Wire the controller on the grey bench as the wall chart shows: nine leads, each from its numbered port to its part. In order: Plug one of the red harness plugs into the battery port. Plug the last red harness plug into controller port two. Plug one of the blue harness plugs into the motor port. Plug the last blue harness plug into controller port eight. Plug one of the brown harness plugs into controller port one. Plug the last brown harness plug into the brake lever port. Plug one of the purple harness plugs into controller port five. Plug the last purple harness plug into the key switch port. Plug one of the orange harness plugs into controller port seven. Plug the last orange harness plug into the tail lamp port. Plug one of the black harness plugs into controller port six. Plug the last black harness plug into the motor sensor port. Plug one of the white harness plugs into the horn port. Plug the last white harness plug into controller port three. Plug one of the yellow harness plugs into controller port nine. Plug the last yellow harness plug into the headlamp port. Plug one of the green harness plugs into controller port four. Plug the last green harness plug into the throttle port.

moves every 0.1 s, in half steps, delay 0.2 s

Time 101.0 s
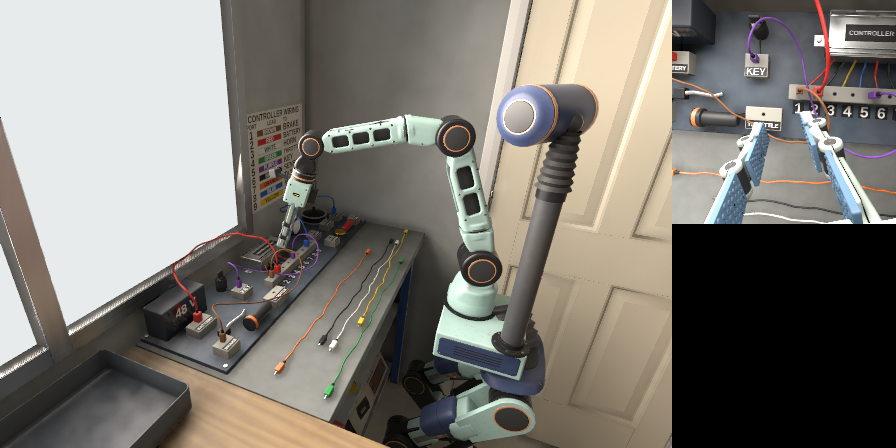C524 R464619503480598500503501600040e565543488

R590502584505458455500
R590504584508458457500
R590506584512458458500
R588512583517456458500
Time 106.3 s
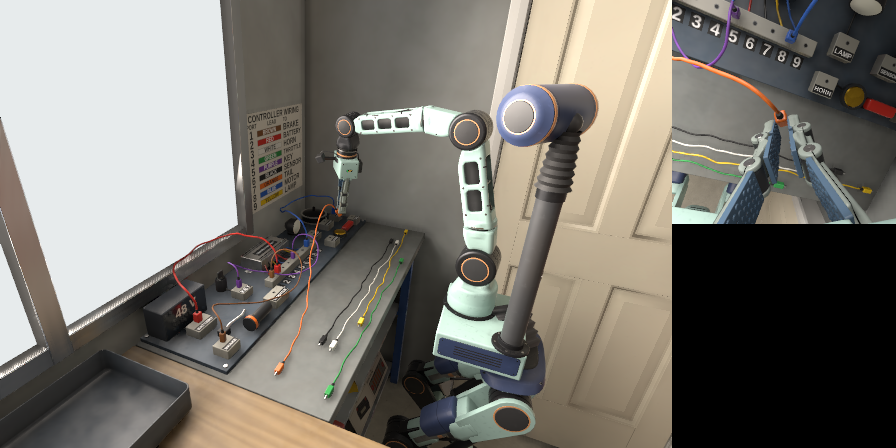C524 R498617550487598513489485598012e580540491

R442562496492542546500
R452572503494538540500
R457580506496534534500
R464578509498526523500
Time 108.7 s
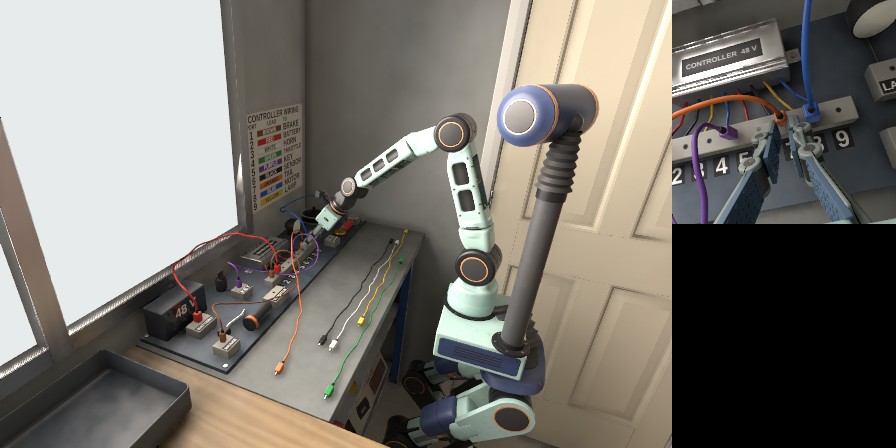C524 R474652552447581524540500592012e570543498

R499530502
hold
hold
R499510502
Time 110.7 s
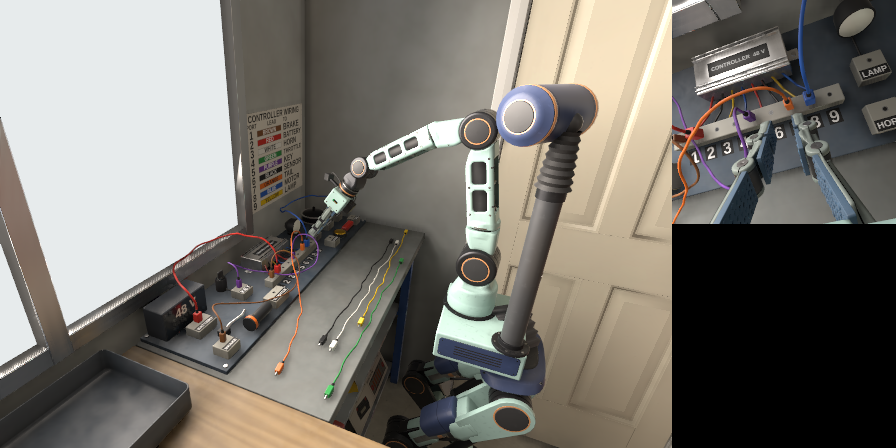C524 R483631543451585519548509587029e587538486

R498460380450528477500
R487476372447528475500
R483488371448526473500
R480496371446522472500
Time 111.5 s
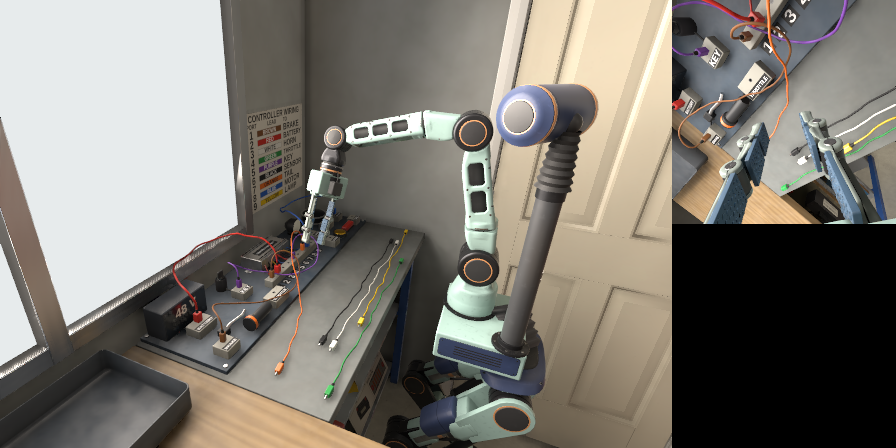C524 R480619495479593469582534546040e578540488

R478520378454522475500
R476528376455524474500
R477540379458526473500
R476552384463528477500
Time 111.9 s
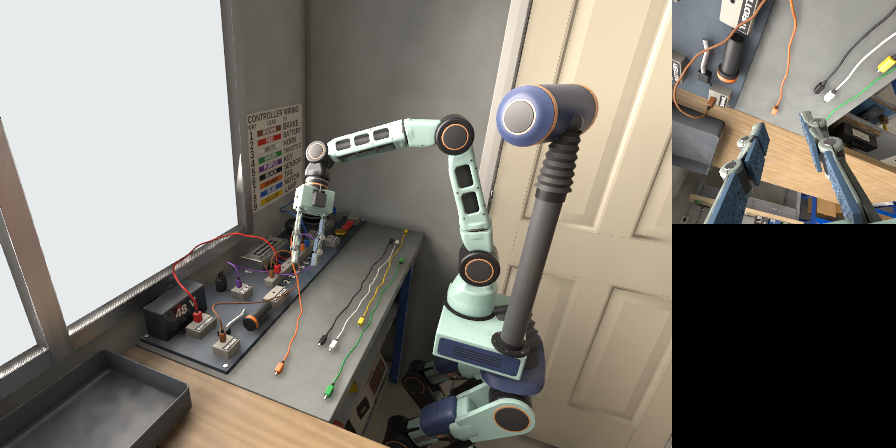C524 R475622468489580442594528520040e567543490

R479564393468530480500
R480578399470534479500
R480590413475534480500
R484592433483530486500
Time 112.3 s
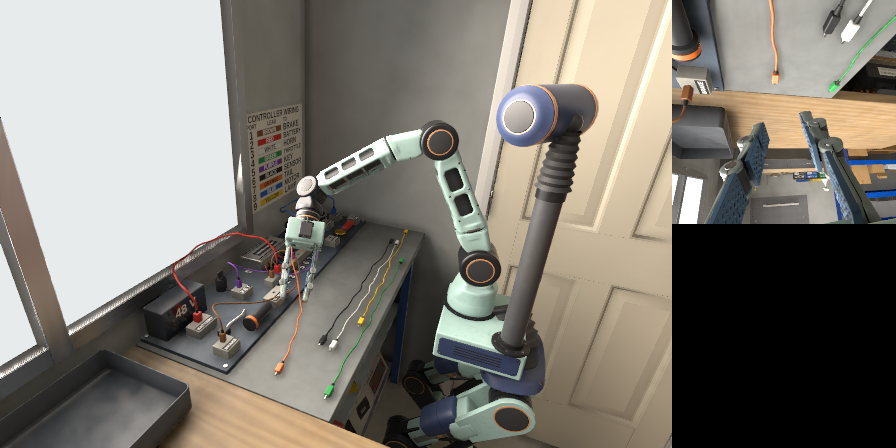C524 R470637441486563424599510490040e555548490

R488582450490526490500
R493560471495518494500
R496540485498510496500
R499518494
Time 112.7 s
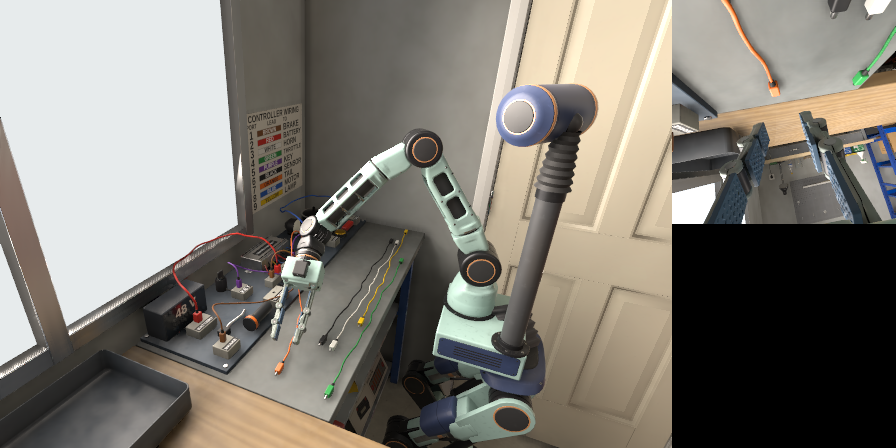C524 R467652430478558421596501473040e548552490

R501506498500502500500
hold
hold
R489512488500502500482
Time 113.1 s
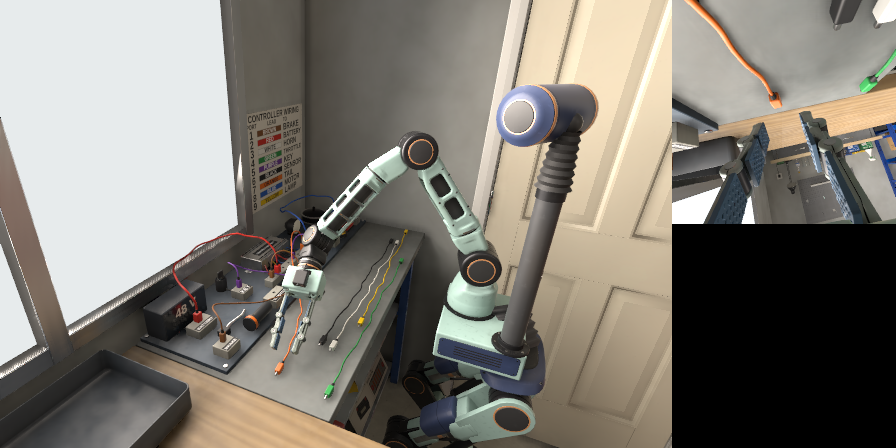C524 R467656429476557422596500470040e545553490

R483526476
R488532479
R496526492502500501500
R500518497
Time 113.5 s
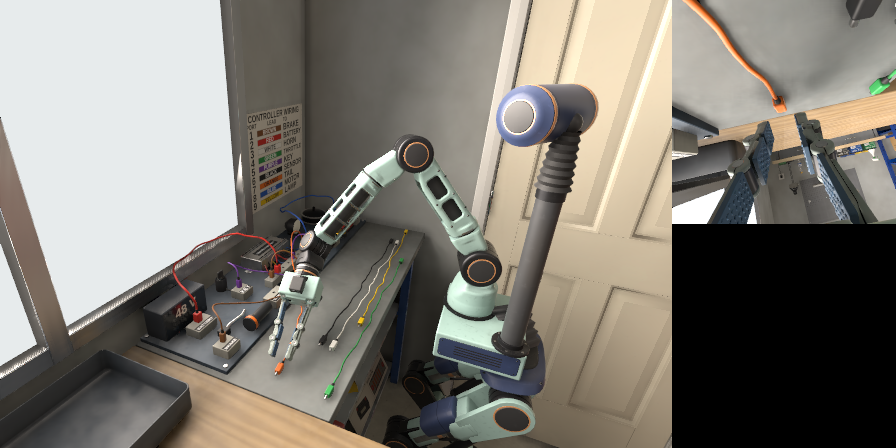C524 R464661426475557422595500470022e541556490

R499514497
R500508500
hold
hold
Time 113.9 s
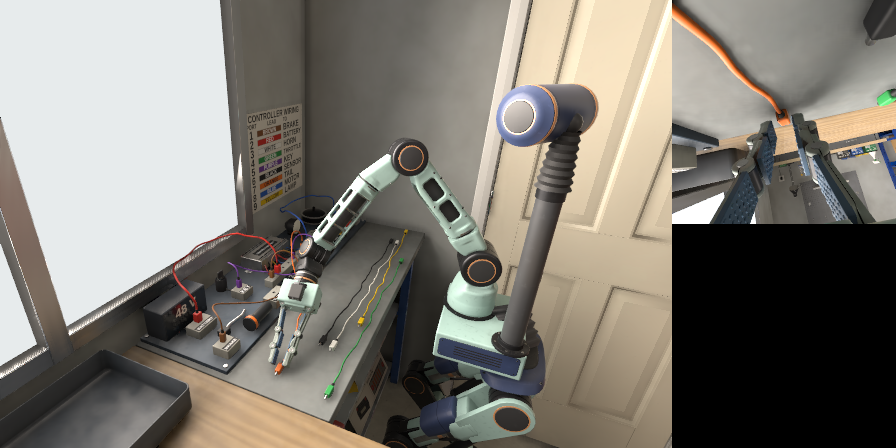C524 R464664425475558422595500470022e540558490

R500500500500500500478
hold
hold
hold
hold
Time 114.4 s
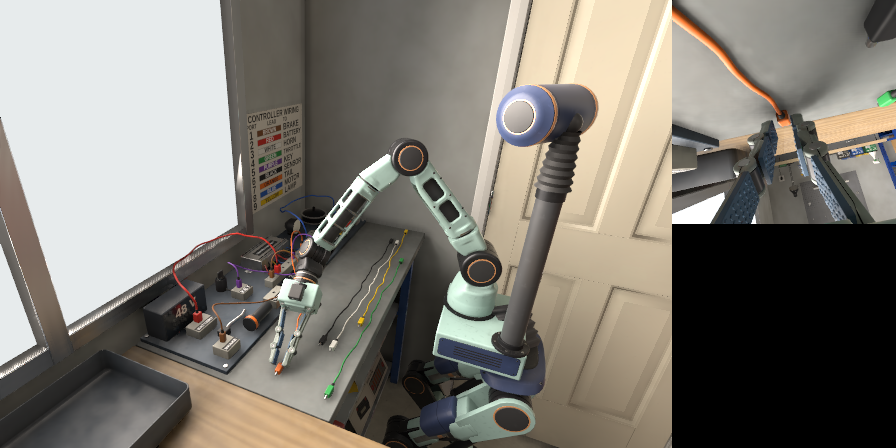C524 R464664426475558422595500470015e540558490

hold
hold
hold
R503476509
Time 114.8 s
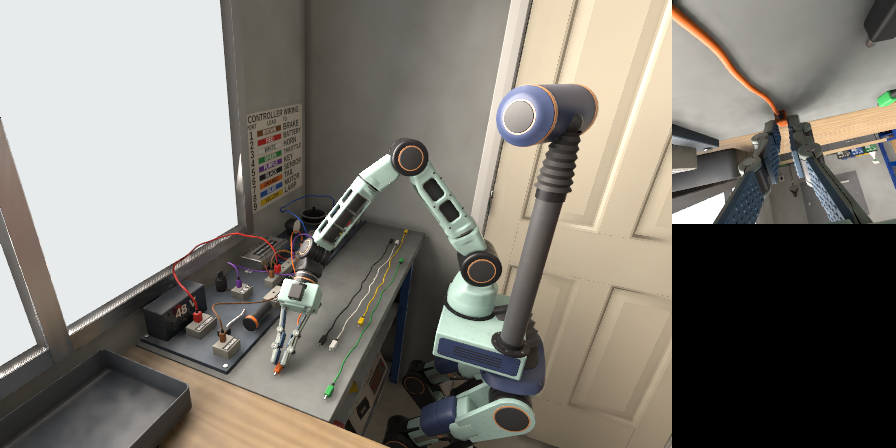C524 R464664426475558422595500470012e540558490

R506450523501498496500
R512426542503492492500
R514416561505488489500
R519412581506486487500
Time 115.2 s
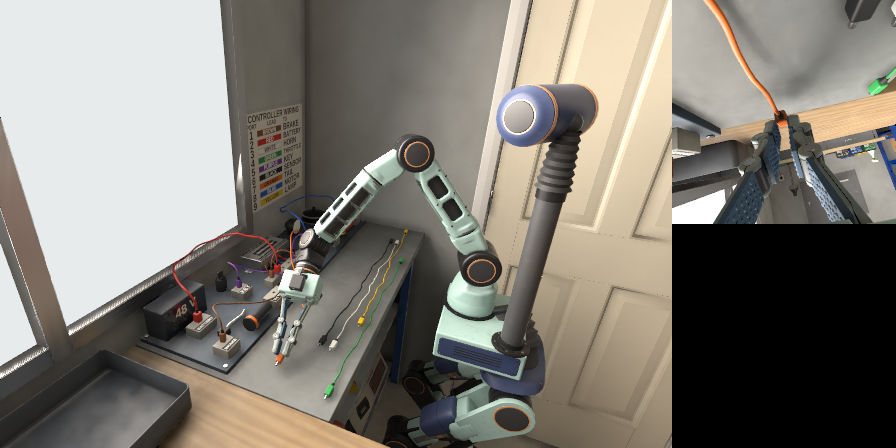C524 R465657429477558422596499471012e543555490

R523418596507482486500
R528428610509480484500
R530438618509480487500
R532450619511480491500
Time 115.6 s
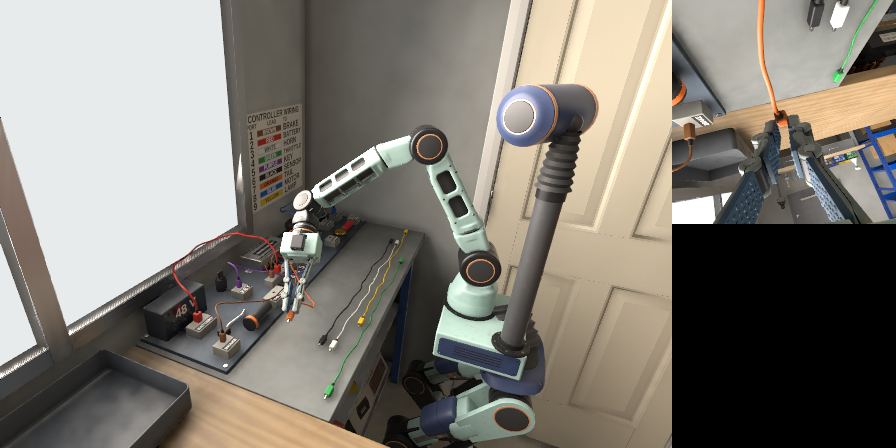C524 R470636450493565424598490482012e552549492

R533458620513478492500
R535464622513478495500
R535470622515478496500
R536474620516478499500
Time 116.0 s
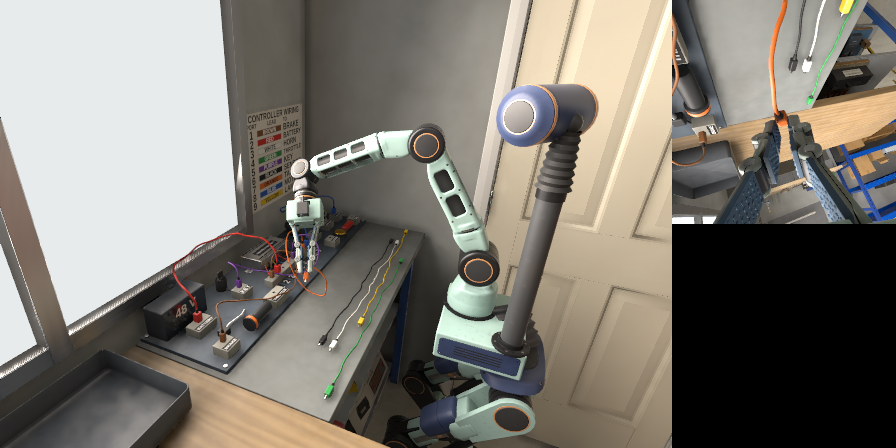C524 R477627473506571430599486494012e553550496

R536478623517478500500
R538482624516478501500
R539484622517478504500
R541486623520478506500
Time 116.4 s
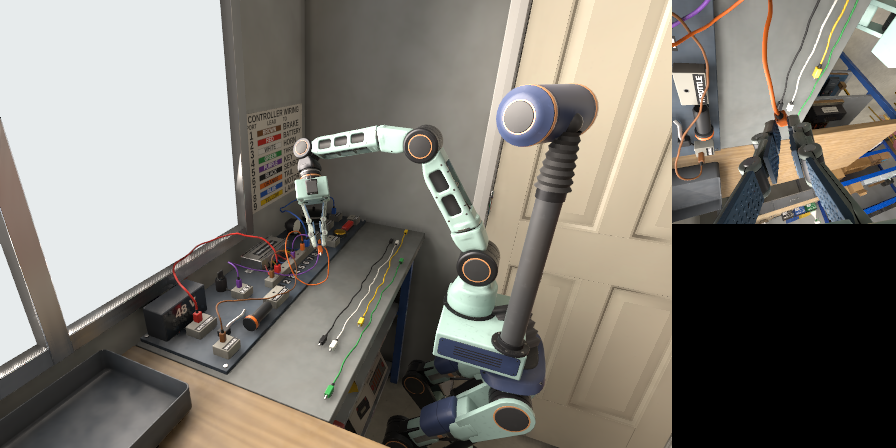C524 R485622499516578440599486508012e552552502

R540490621521480508500
R542492619523480509500
R543494617524478512500
R543494617524478514500
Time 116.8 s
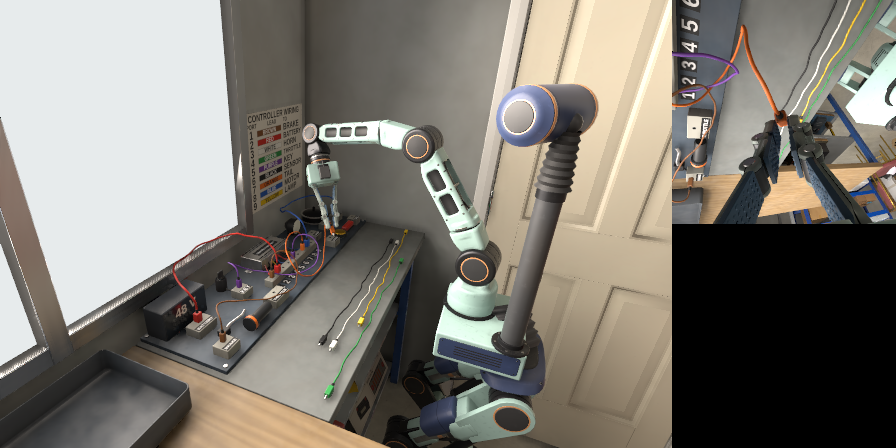C524 R494619526519587455597489521012e553553508

R545494621526480515500
R545494617527480517500
R547494615529480518500
R547494615529480518500
